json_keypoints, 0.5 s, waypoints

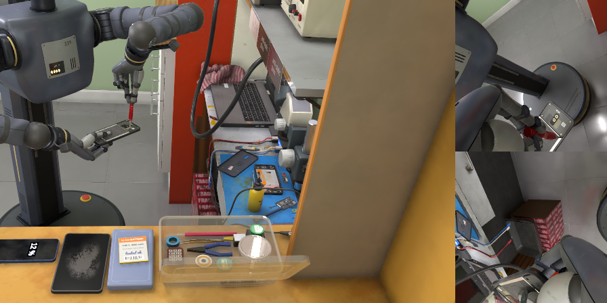R 391 -47 912, 8 99 15, 18 13 -97, 2, tips 16 36 124, 21 53 125, 4 52 125, -12 48 119, -27 49 109. L 417 23 1029, 17 -21 -96, 90 -37 24, 0, tips 15 -40 124, 26 -54 127, 6 -50 125, -10 -42 58, -22 -41 53. Camera 1371 -853 1711, -47 69 -55, 78 61 10
{"right": {"points": [381.4, -165.4, 893.5, 388.8, -48.5, 922.0, 392.7, -45.7, 901.0], "thumb": [15.7, 36.4, 124.3], "index": [20.9, 53.4, 125.3], "middle": [3.6, 52.4, 125.5], "ring": [-12.0, 48.4, 119.3], "little": [-27.4, 48.9, 108.8]}, "left": {"points": [396.7, 47.2, 1144.2, 425.9, 18.8, 1030.9, 407.9, 26.2, 1026.2], "thumb": [14.6, -40.2, 124.5], "index": [26.1, -54.0, 126.8], "middle": [6.1, -49.9, 124.6], "ring": [-9.9, -42.1, 58.3], "little": [-21.5, -40.7, 53.0]}}

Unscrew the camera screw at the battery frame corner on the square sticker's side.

{"right": {"points": [380.5, -165.4, 894.1, 388.1, -48.5, 921.8, 391.7, -45.8, 902.3], "thumb": [17.7, 65.3, 111.3], "index": [19.3, 32.1, 114.6], "middle": [4.2, 48.6, 123.4], "ring": [-11.3, 44.1, 117.1], "little": [-27.3, 48.8, 108.8]}, "left": {"points": [394.7, 48.1, 1146.3, 424.6, 20.6, 1032.9, 406.6, 27.9, 1028.1], "thumb": [16.4, -47.2, 122.4], "index": [23.7, -49.2, 125.0], "middle": [6.0, -49.9, 123.6], "ring": [-9.7, -41.9, 58.4], "little": [-21.3, -41.0, 53.3]}}
